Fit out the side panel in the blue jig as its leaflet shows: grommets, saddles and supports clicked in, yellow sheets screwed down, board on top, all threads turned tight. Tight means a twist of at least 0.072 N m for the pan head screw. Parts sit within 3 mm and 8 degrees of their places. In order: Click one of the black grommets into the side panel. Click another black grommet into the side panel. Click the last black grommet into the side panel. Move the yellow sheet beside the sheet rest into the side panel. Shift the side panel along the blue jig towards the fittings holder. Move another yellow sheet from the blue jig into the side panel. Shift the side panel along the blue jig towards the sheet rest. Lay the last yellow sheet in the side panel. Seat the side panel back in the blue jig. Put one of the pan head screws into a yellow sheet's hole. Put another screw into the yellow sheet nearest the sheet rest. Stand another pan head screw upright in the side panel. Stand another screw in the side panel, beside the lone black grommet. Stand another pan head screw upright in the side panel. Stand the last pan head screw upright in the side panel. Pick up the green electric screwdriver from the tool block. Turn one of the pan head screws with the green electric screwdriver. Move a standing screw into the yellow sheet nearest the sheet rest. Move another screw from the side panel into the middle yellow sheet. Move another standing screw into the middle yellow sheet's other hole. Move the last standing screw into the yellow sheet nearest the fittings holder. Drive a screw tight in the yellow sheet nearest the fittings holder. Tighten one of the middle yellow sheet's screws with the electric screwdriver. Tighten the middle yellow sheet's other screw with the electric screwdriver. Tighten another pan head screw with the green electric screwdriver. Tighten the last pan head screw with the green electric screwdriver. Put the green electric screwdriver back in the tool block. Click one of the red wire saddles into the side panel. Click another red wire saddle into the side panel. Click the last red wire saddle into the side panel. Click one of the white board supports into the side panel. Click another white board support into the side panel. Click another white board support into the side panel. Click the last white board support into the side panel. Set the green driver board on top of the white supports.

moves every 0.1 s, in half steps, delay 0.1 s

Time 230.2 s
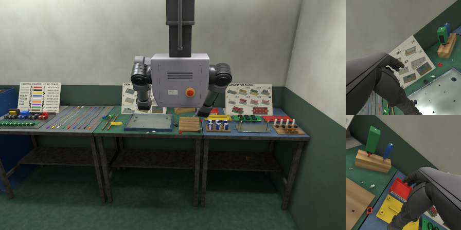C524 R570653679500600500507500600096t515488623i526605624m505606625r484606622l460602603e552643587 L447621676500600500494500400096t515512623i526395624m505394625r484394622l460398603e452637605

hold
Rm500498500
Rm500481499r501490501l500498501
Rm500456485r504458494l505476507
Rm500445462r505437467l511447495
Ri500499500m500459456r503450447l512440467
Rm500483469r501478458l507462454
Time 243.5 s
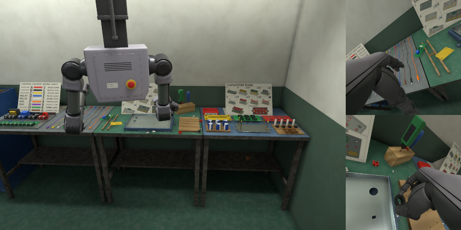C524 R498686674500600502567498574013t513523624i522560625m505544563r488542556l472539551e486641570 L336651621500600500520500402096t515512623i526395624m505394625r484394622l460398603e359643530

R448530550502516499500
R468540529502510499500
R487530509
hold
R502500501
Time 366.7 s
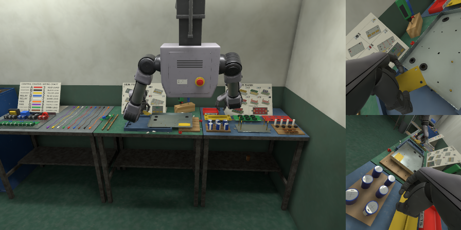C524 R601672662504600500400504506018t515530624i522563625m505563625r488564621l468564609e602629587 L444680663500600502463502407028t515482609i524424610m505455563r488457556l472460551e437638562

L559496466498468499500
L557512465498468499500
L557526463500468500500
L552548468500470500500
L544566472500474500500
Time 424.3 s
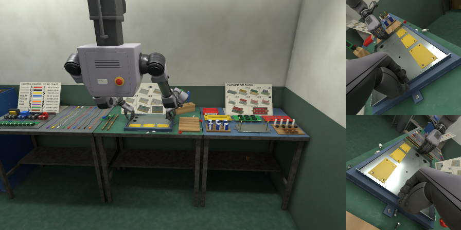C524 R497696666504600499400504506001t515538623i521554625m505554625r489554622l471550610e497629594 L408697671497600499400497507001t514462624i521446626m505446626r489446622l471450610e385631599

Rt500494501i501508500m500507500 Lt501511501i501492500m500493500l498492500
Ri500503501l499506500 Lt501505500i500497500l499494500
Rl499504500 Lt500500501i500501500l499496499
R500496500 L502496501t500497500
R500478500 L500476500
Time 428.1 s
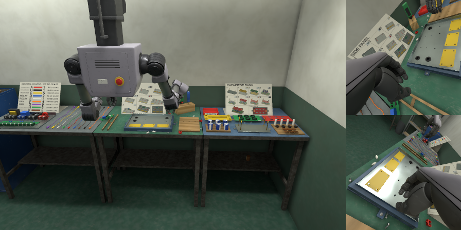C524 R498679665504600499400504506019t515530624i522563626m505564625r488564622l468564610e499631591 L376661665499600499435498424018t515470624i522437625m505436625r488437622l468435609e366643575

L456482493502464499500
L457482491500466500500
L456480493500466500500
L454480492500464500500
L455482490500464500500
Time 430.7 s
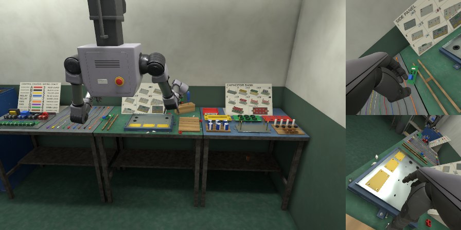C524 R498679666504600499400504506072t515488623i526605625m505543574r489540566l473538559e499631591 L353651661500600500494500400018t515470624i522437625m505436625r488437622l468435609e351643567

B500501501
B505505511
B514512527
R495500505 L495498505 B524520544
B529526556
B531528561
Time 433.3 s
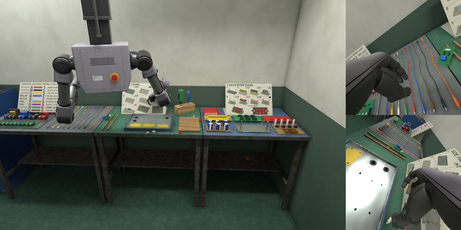C524 R461675699503600500405503532039t515508620i524581616m505543574r489540566l473538559e484634615 L307651658500600500519500402018t515470624i522437625m505436625r488437622l468435609e329643567

R539500500502538501500t500510491i499491496
R539500500502538501500t500510495i499490499
R537502499502536501500t500510498i499494499
R537502499502536501500t500506499i499495499
R537502499502538501500i500496500
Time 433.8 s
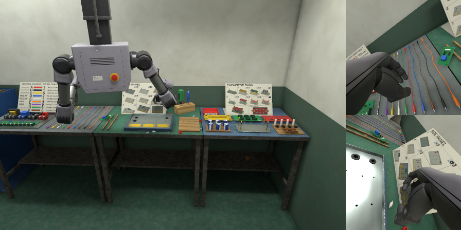C524 R472675699502600500423502563017t515523609i523568609m505543574r489540566l473538559e494633606 L307651658500600500519500402018t515470624i522437625m505436625r488437622l468435609e329643567

R537502499502538501500
R537504499502536501500t500501500
R537504499502536499500t500503500
R537504499502538499500t500503500
R537506499502536501500t500501499i500498499
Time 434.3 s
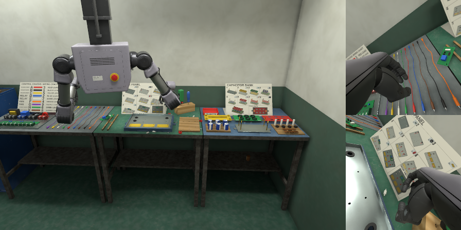C524 R482676699502600501450500587012t515527608i522564610m505543574r489540566l473538559e501632599 L307651658500600500519500402018t515470624i522437625m505436625r488437622l468435609e329643567

R537506501502536501500t501505498i500494497m500500497r500500497l500500498
R537506501502538501500t500499500i500501500m500501500r500500499l500499500
R535508499502538501500t500500501m500500501r500500501l500500501
R538510498502536499500l500500501
R537508499501536498500r500500501
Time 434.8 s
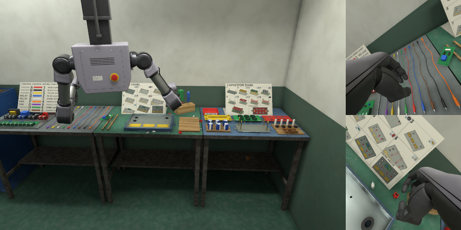C524 R491677699502600502481499598010t516528608i522563609m505544574r489540565l473537559e503632594 L307651658500600500519500402018t515470624i522437625m505436625r488437622l468435609e330643567

R537508499500538500500
R537510501502538501500
R537512499502538499500
R535510499502536499500
R537510499502536501500
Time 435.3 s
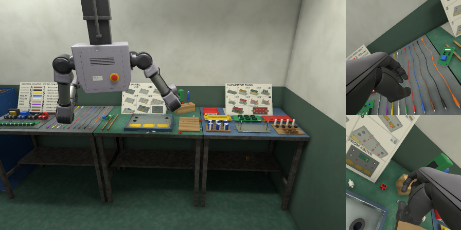C524 R502680699502600502517498599011t516528608i522564609m505543575r489540566l473537560e501633592 L307651657500600500519500402018t515470624i522437625m505436625r488437622l468435609e330643567

R537510499502538501500
R537512499501538498500
R535514501501536498500
R537514501502538501500
R539514500502538501500
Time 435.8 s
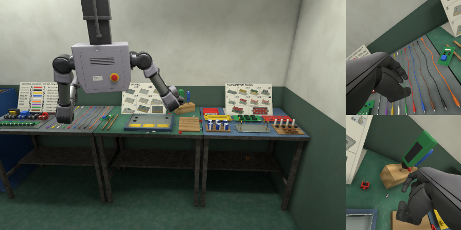C524 R513683699503600503553496584011t516528608i522564609m505543575r489540566l473537560e499634594 L307651657500600500519500402018t515470624i522437625m505436625r488437622l468435609e330643567

R537514499501536498500
R537514499501538498500
R535516501502538501500
R537518499502538501500
R537518499501536498500
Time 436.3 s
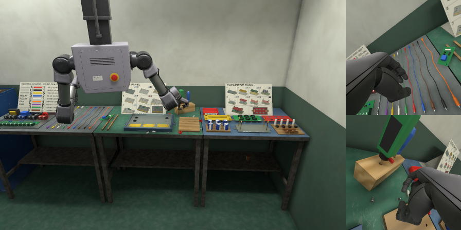C524 R524688699503600503580496560011t516528608i522564609m505543575r489540566l473537560e496634600 L307651658500600500519500402018t515470624i522437625m505436625r488437622l468435609e330643567

R539520500501538498500
R537524501502538501500
R535530501502536501500
R527536499501526498500
R516540500501518498500
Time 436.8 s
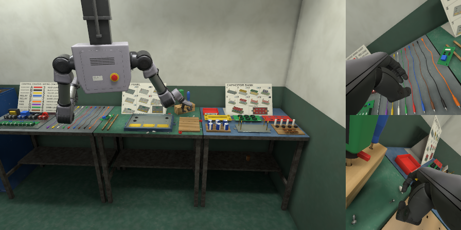C524 R534695699504600503596496529011t516528608i522564609m505543575r489540566l473537560e492633610 L307651658500600500519500402018t515470624i522437625m505436625r488437622l468435609e330643567

R506526500
R502508501500502500500
hold
hold
R497516505500496500500
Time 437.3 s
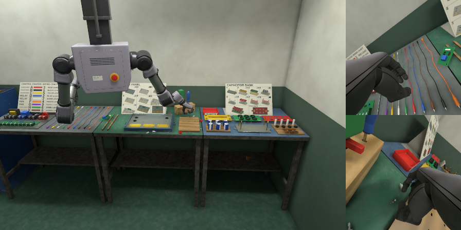C524 R536699699504600503597495524011t516528608i522564609m505543575r489540566l473537560e489632614 L307651658500600500519500402018t515470624i522437625m505436625r488437622l468435609e330643567

R493532511501492498500
R494534509
R497532503500498500500
R500526500
R498516499
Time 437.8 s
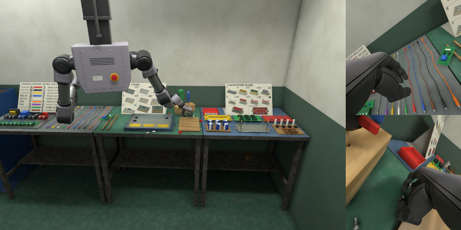C524 R535707701504600503596495527011t516528608i522564609m505543575r489540566l473537560e486632618 L307651657500600500519500402018t515470624i522437625m505436625r488437622l468435609e330643567

R499508498
hold
Rt500501500i500499500
Rt500505500i500495500
Rt500505501
Rt500504501i500495500
Ri500495500
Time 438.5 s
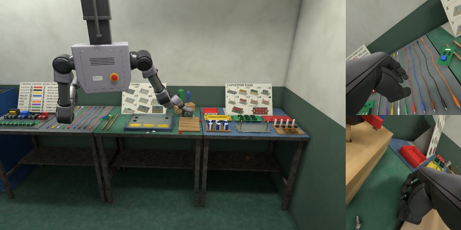C524 R534708701504600503596495527007t515530608i522562609m505543575r489540566l473537560e485631619 L307651658500600500519500402018t515470624i522437625m505436625r488437622l468435609e330643567

Ri499495500
Rt500503500i499495500
Rt500504500i499495500
Ri500495500
Rt500504501
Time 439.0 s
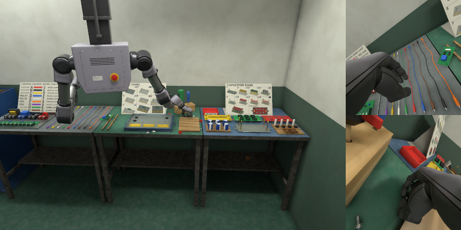C524 R534708701504600503596495527000t515533608i521553610m505543575r489540566l473537560e485631619 L307651658500600500519500402018t515470624i522437625m505436625r488437622l468435609e330643567

Rt500504501
Rt500504501
Rt501500500
Rt501502499i500497498m500500498r500500499l500500499
Rt501503498i500495497m500500497r500500497l500500497
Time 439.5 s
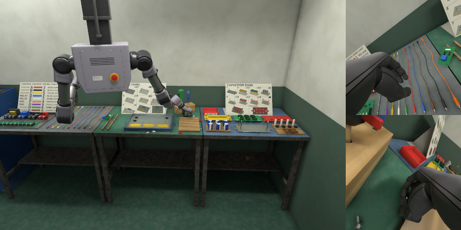C524 R534708701504600503596495527000t515536608i521550610m505543575r489540566l473537560e485631619 L307651658500600500519500402018t515470624i522437625m505436625r488437622l468435609e330643567

Rm500500497
Rt500505499m500500497r500500497l500500497
Rm500500497r500500497l500500498
Rm500500497r500500497l500500498
Rm500500497r500500497l500500498
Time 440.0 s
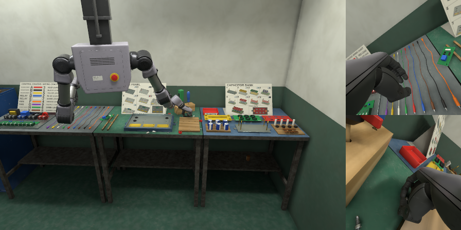C524 R534708701504600503596495527000t515536608i521549609m505544570r489540562l473537556e485631619 L307651658500600500519500402018t515470624i522437625m505436625r488437622l468435609e330643567

R501494498
R500484500m500500497r500501498l500501499
R502466501
R500458500
R500470500
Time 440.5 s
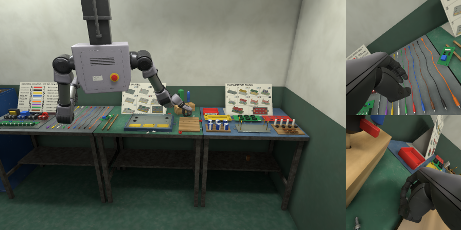C524 R534704701504600503596495527000t515537608i521549609m505544566r488541558l473538553e486632617 L307651658500600500519500402018t515470624i522437625m505436625r488437622l468435609e330643567

hold
hold
hold
R496498476500486500500
R490494452500472500500
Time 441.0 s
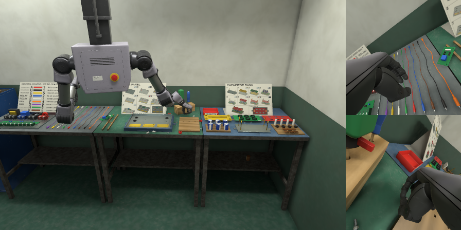C524 R534701701504600503596495527000t515537608i521549609m505544565r488541558l473538553e488632615 L307651658500600500519500402018t515470624i522437625m505436625r488437622l468435609e330643567

R488496437500468500500
R486496443500468500500
R487498453499470502500
R490504458499474502500
R493516471499484502500
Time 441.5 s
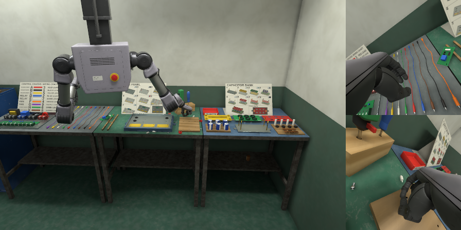C524 R531699687504600504585495553000t515537608i521549609m505544565r488541558l473538553e499635592 L307651658500600500519500402018t515470624i522437625m505436625r488437622l468435609e329643567

R497526489
R498524501
R499516502
R501508498
hold
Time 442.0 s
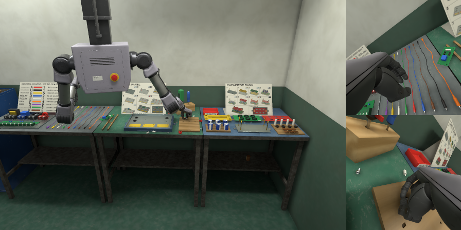C524 R530704684503600504581495558000t515537608i521549609m505544565r488541558l473538553e499635588 L307651658500600500519500402018t515470624i522437625m505436625r488437622l468435609e330643567

hold
Rt501502499i500498499
Rt501500500i500499500
Rt500499500i500501500
Rt500499500
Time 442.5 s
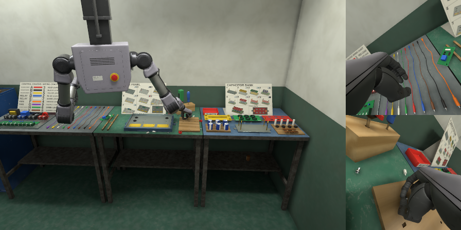C524 R530705683503600504581495558000t515537608i521549610m505544565r488541558l473538553e499635588 L307651658500600500519500402018t515470624i522437625m505436625r488437622l468435609e330643567

Rt500499500i500502500
Rt500498500
Rt500494500i501506500
Rt500489501i501511500m500500504r500499504l500499503
Rt500486500i501512500m500500506r500499506l500499504
